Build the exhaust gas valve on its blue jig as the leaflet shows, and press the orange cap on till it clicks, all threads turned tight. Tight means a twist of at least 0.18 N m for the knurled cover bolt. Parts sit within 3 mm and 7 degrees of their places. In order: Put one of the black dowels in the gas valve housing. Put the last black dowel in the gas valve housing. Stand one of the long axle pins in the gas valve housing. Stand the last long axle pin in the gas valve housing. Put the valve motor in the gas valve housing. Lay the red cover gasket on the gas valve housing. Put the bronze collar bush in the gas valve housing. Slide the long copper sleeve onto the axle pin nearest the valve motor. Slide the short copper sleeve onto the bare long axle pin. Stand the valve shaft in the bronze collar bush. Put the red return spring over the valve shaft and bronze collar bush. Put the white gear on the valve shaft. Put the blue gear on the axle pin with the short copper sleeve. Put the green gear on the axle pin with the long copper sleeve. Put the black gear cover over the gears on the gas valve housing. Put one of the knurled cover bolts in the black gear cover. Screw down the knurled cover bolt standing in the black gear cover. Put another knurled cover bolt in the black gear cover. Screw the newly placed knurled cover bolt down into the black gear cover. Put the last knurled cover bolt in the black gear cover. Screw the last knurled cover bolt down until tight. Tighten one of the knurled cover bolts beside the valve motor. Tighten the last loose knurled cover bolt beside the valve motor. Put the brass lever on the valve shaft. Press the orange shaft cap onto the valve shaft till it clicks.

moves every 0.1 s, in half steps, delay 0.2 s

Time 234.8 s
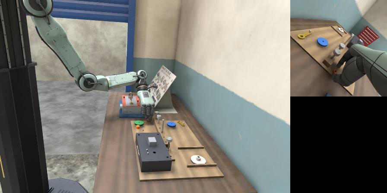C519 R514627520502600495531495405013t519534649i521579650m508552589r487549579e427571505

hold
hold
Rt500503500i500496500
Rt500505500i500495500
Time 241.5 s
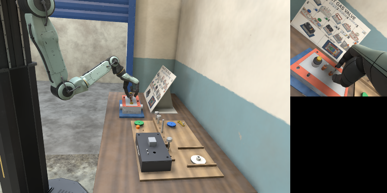C519 R487605564506600501598494520013t520533648i521578650m509552584r487548576e400581494

R555480393498500499500m500500503r500500501
R558488392
R556496392m500501502
R556500392
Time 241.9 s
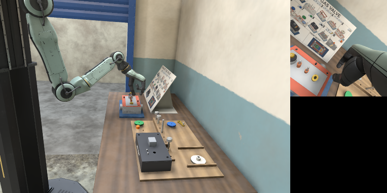C519 R497597543506600502598494520011t520535648i521578650m508552587r487548579e402581489

R556504392m500501501
R556504392
R556506392499500497500
R556506392
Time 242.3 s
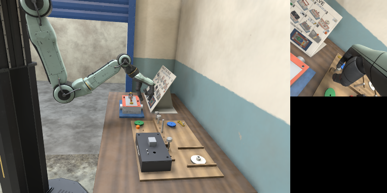C519 R510596519506600502598494520011t520535648i521578650m508552589r487548580e405581484

R556506392
R555506393
R554510399
R548512410
